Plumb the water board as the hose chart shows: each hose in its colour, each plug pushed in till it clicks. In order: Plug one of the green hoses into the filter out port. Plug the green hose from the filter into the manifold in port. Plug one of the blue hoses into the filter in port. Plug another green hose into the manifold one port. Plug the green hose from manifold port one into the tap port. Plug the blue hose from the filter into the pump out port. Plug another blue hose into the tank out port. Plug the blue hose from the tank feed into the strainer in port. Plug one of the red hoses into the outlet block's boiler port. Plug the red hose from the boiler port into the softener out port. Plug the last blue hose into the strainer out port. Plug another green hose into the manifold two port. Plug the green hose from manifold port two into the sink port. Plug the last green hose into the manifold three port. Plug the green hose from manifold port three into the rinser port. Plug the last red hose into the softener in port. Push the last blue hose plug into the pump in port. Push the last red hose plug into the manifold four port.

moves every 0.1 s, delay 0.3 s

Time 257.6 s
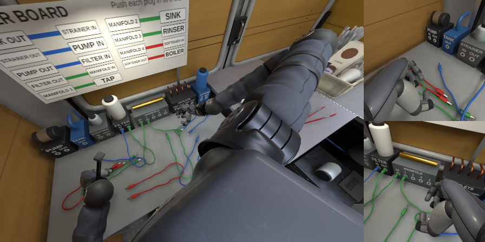C555 R497637346456587477454500589014t517526606i517567607m506544574r490540566l479539560e585541339 L412645284497587550600500505014t518474606i517433607m506456575r490460566l479461560e433630183 E451554

B500500453
R499500500 B500500464
B500500477
L499500499 B500500490
R498500499
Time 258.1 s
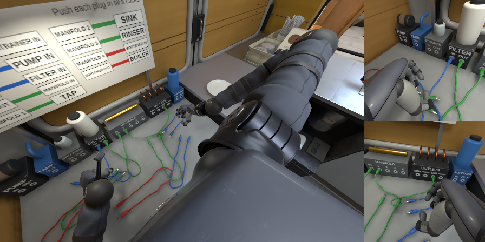C555 R497637346456587477454500589014t517526606i517567607m506544574r490540566l479539560e587541338 L412645284497587550600501505014t518474606i517433607m506456575r490460566l479461560e432630184 E451554

L499500499
hold
hold
hold
E507500
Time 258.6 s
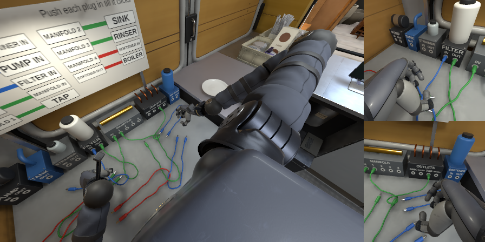C555 R497637346456587477454500589014t517526606i517567607m506544574r490540566l479539560e588542337 L412645284497587550600500505014t518474606i517433607m506456575r490460566l479461560e432630185 E451554

E529500
E561500
E592500
E614500
E619500
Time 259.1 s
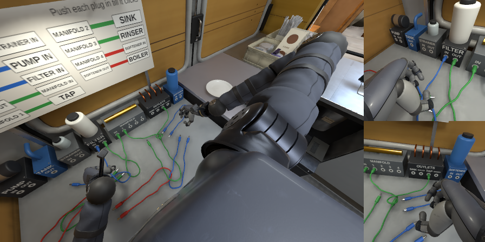C555 R509637346454587482464500593014t517526606i517567607m506544574r490540566l479539560e599542327 L418645293502587550600500495014t518474606i517433607m506456575r490460566l479461560e427630193 E457554

E608500
E580500
hold
hold
hold
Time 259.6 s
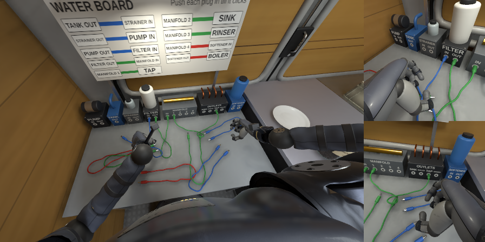C555 R571637321452587510521500598014t517526606i517567607m506544574r490540566l479539560e636542256 L466645328529587540580500441014t518474606i517433607m506456575r490460566l479461560e418630239 E490554

hold
hold
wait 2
L493503502500494500500
L486506505500486500500
L480509508500480500500
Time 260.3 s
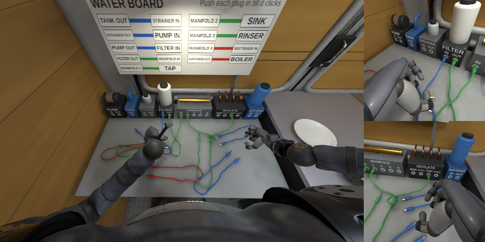C555 R577637316453587514528500596014t517526606i517567607m506544574r490540566l479539560e637542247 L473645330532587538576500435014t518474606i517433607m506456575r490460566l479461560e419630245 E494554

L475510511500475500500
L473511512500472500500e520503508
L472512512500472500500e520502512
L472512513500472500500e521501513
L472512513500471500500e522499516
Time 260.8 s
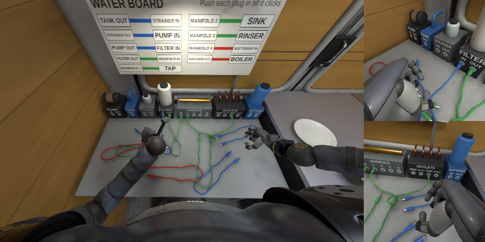C555 R577637316453587514528500596014t517526606i517567607m506544574r490540566l479539560e637542247 L464648334520587546591500460014t518474606i517433607m506456575r490460566l479461560e425632244 E494554

L471512513500471501500e522497520
L472512513500472501500e520495522
L473511513500473500500e518493525
L474511512500474500500e516492526
L480509509500479500500e512492522
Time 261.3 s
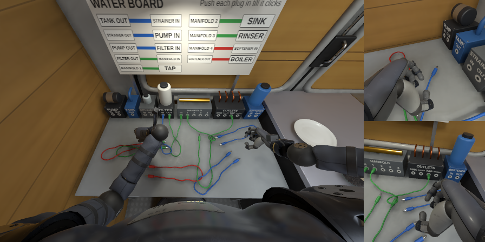C555 R577637316453587514528500596014t517526606i517567607m506544574r490540566l479539560e637542247 L445656342491587549598500519014t518474606i517433607m506456575r490460566l479461560e439631255 E494554

L486506506500486500500
L492502503500493500500
hold
hold
L500500500500500500500
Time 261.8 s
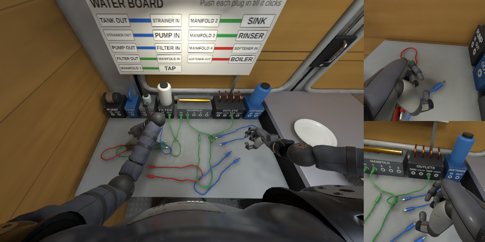C555 R577637316453587514528500596014t517526606i517567607m506544574r490540566l479539560e637542246 L434660346473586543585500553014t518474606i517433607m506456575r490460566l479461560e444628264 E494554

L499502501
L495509505
L490517509500499500500
L488523511
L489525510
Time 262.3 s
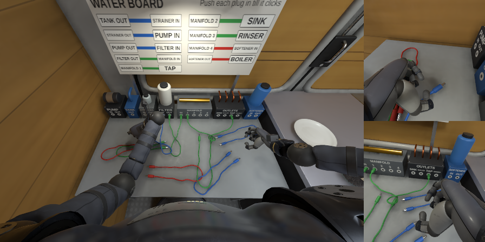C555 R577637316453587514528500596014t517526606i517567607m506544574r490540566l479539560e637542247 L433661347472587542584500555014t518474606i517433607m506456575r490460566l479461560e444627265 E494554

L492523507
L496519503e495497506
L499516500e492497505
L499513500e495498504
L499508500
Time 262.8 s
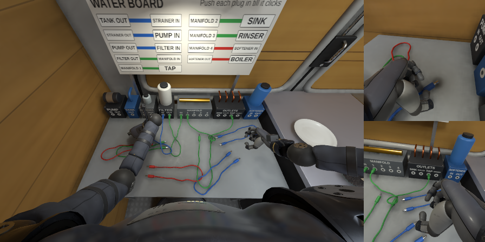C555 R577637316453587514528500596014t517526606i517567607m506544574r490540566l479539560e637542247 L428674352472587541583500556014t518474606i517433607m506456575r490460566l479461560e444625269 E494554

hold
L500501499
Lt500496500i500504500
Lt499495500i500505500
hold
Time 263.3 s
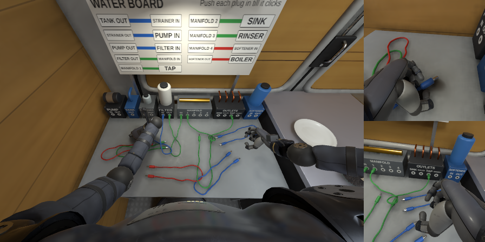C555 R577637316453587514528500596014t517526606i517567607m506544574r490540566l479539560e637542247 L427679352472586542583500556014t518474606i517433607m506456575r490460566l479461560e442625270 E494554

Li501505500
Lt500498500i501505500
Lt500498500i501505500
Lt500500499i500502499
Lt500495498i500505497m500500498r500500498l500500498
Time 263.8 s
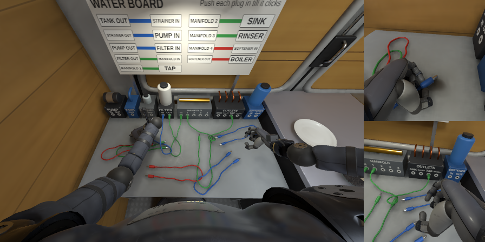C555 R577637316453587514528500596014t517526606i517567607m506544574r490540566l479539560e637542247 L427679352472586542583500556006t518469606i518440608m506456575r490460566l479461560e442625270 E494554

Lt500492497i501508496m500500497r500500497
L500498500t500495498i501505498m500500497r500500497l501500497
L500486500t500494498i501506498m500500497r500500497
L499472500m500500497r500500497l501500497
L494461499500502500500m500500497r500500497
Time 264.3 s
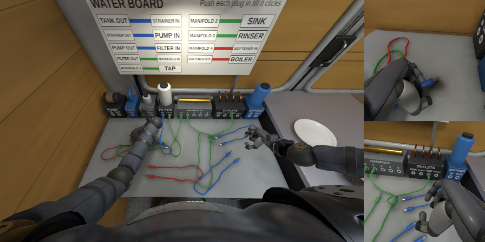C555 R577637316453587514528500596014t517526606i517567607m506544574r490540566l479539560e637542247 L428678352472587542583500556003t518467606i518442607m506456572r490460564l479461558e442625270 E494554

L486457498500506500500t501494498i502508497m500500497r500500497l500500498
L469465495500513500500t501493497i502509496m500500497r500500497l500500498e462505481
L452478492500521499500t501491496i501510495m500500497l500500498e445504470
L442491495500527496500t501490495i501511494m500500497r500499498l500499498e438499463
L440500501499528493500t501494497i501507496m500500497e440492466
